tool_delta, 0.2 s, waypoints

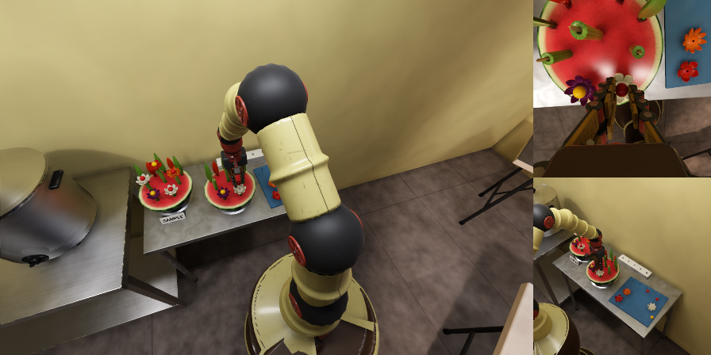R -122 782 562, 0 100 0, 96 0 27, 18. Camera 982, 0 80 59, 100 0 0

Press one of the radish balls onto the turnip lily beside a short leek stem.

R497500501500500500482
